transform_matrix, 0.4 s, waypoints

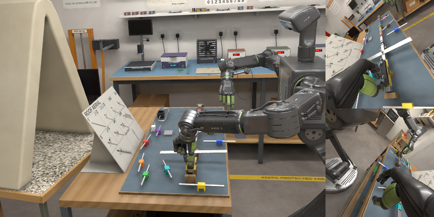R 307 -258 124, -1 0 -100, 2 100 0, 43, tips 15 18 124, 24 76 125, 7 76 126, -10 40 66, -21 39 59. L 479 274 91, 0 0 -100, -30 95 0, 16, tips 13 -32 124, 24 -62 125, 6 -64 125, -10 -40 66, -21 -39 60. Base. Camera 379 1431 683, 15 -94 -31, -99 -14 -5
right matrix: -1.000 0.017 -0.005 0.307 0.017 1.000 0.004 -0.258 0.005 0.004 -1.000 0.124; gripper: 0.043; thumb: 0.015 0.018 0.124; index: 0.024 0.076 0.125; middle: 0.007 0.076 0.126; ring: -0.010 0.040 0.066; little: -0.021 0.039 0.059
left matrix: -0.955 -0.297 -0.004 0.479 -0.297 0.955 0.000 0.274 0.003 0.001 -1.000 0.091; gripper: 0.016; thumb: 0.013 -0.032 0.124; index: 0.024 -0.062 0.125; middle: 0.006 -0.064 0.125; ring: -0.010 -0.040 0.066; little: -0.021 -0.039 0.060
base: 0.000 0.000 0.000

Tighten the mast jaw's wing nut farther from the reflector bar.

right matrix: -0.941 0.334 0.057 0.390 0.333 0.943 -0.017 -0.292 -0.059 0.003 -0.998 0.115; gripper: 0.046; thumb: 0.015 0.017 0.124; index: 0.024 0.077 0.125; middle: 0.007 0.077 0.126; ring: -0.010 0.040 0.065
left matrix: -0.906 -0.423 0.004 0.480 -0.423 0.906 -0.003 0.272 -0.002 -0.004 -1.000 0.103; gripper: 0.010; thumb: 0.008 -0.037 0.122; index: 0.024 -0.061 0.125; middle: 0.006 -0.065 0.125
base: 0.000 0.000 -0.001
